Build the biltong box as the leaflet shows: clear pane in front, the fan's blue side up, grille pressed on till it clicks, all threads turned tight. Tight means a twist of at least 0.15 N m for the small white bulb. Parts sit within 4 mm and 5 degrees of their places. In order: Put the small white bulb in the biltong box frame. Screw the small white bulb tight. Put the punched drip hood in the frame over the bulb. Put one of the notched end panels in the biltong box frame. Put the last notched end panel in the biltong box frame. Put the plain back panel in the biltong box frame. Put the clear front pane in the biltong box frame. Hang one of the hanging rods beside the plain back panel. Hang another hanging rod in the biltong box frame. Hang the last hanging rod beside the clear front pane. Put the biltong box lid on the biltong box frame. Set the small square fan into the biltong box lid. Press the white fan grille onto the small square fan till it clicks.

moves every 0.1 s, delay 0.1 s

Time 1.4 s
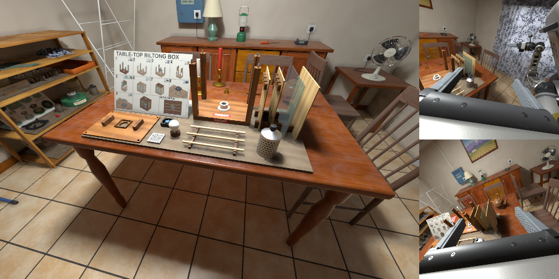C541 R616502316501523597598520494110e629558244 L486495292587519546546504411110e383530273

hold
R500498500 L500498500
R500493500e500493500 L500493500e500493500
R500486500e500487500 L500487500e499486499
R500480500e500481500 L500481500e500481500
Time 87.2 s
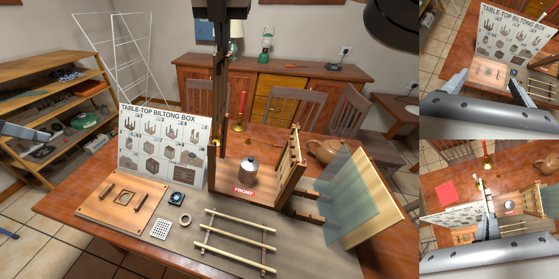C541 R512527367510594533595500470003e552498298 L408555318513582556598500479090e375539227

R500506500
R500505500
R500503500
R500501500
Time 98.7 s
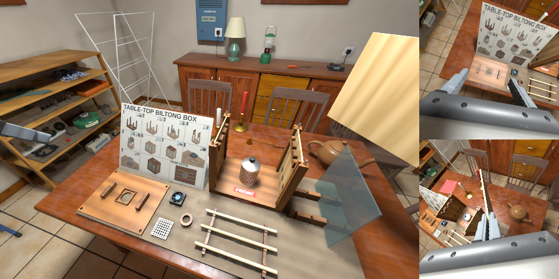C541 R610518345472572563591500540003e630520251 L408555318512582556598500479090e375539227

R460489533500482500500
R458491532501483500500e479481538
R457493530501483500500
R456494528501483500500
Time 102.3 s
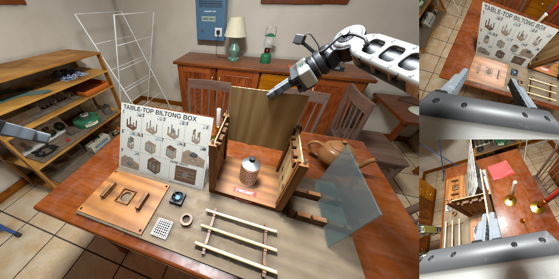C541 R551563377434572522531500595003e601530294 L408555318512582556598500479090e375539227

R500549500
R500544500
R500537500
R500526500
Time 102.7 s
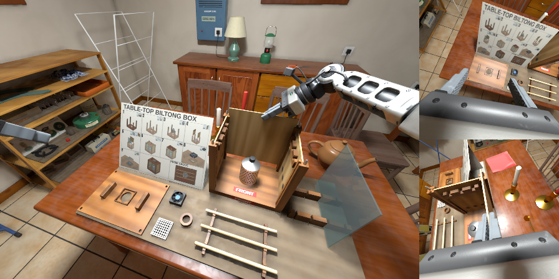C541 R551583377433571522531500595003e601540294 L408555318512582556598500479090e375539227

R500517500
R500508500
hold
hold
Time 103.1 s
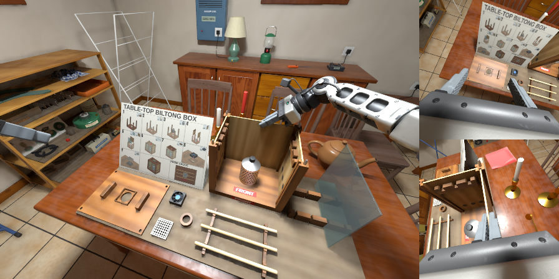C541 R551589377434572522531500595003e600544294 L408555318512582556598500479090e375539227

R500501500500500500522
hold
hold
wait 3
R500496500
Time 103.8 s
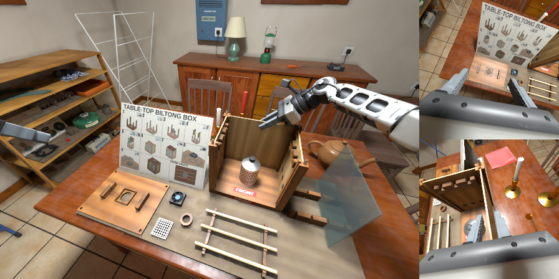C541 R551590377434572522531500595025e600544294 L408555318512582556598500479090e375539227

R500479500500501500500
R502464499500504500500
R506469496499510500500
R510485493498515499500
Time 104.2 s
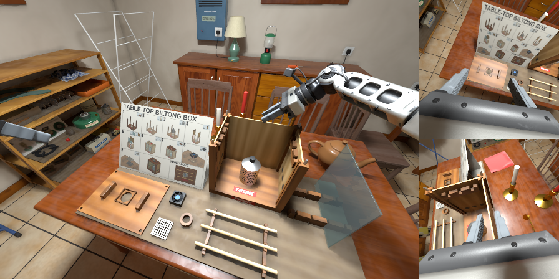C541 R552579376436572526538500593025e605539292 L408555318513582556598500479090e375539227

R514495489498517499500e526486479
R517497486498518499500e526487476
R519499483498519500500
R519500482498519500503
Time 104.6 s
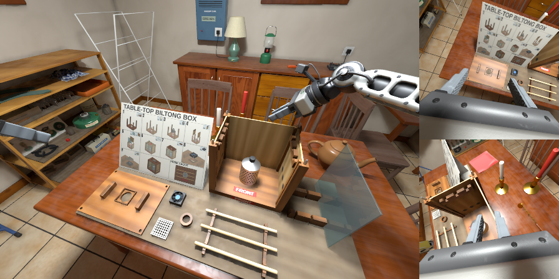C541 R559577371446574540561502579025e616534281 L408555318513582556598500479090e375539227

R521501481498518500500
R522502480498518499500
R523503479498518499500
R523503478497518500500
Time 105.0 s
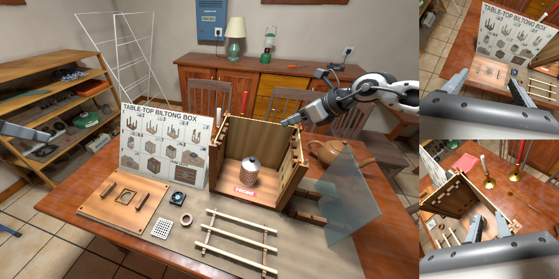C541 R567578363457575550578503562028e622531273 L408555318513582556598500479090e375539227

R525503477497518500500
R526502476498519499500
R527502474498519499500
R528501474498518500500
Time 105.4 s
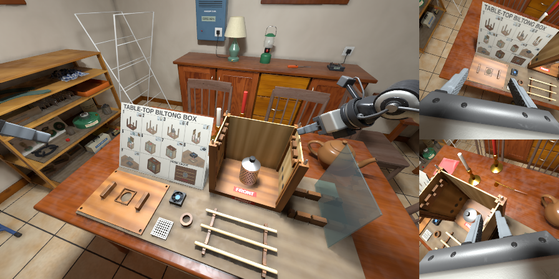C541 R578579353473577558592504538028e628530260 L408555318513582556598500479090e375539227

R529502473497518500500
R529502473497519499500
R528501473497519499500
R528502473498518499500
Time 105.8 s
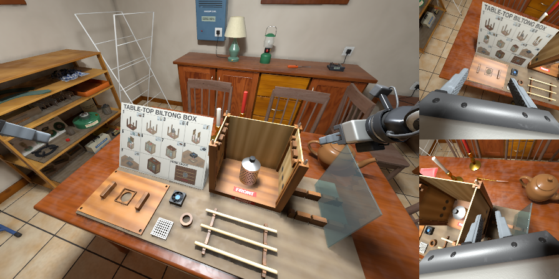C541 R591579341490579560599504511028e632532247 L408555318513582556598500479090e375539227

R528503473498518499500
R528505473498518499500
R527508474497518499500
R524511477497517499500
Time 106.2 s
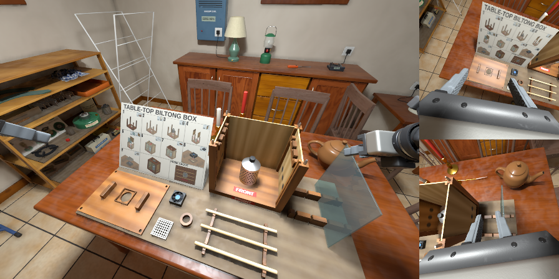C541 R603581329508581559599503484028e634534235 L408555318513582556598500479090e375539227

R514508486498511500500
hold
hold
R500500500
R500502500
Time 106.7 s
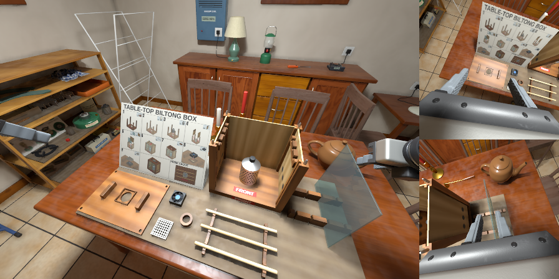C541 R608583324515582555596502471028e634535231 L408555318512582556598500479090e375539227

R500514500
R500527500500500499500
R501529500
R500524500
